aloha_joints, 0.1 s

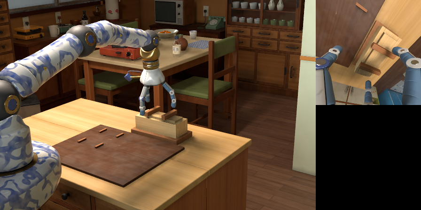R joints -2 68 -15 39 14 70 -4, 726 -31 137, 8 -1 -100, 99 -7 8, 127, tips 0 -75 146, 60 35 146, -61 35 147. Torso joints 549. Base. Camera -630 -933 696, 79 52 -33, 54 -84 -3
[-0.039, 1.181, -0.257, 0.676, 0.249, 1.220, -0.062, 0.89, 0.000, -0.075, 0.146, 0.060, 0.035, 0.146, -0.061, 0.035, 0.147, 0.549, 0.000, 0.000, 0.000]

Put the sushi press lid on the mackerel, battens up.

[-0.070, 1.006, -0.263, 0.930, 0.239, 1.149, -0.088, 0.89, 0.000, -0.071, 0.146, 0.062, 0.035, 0.146, -0.061, 0.035, 0.146, 0.549, 0.000, 0.000, 0.000]
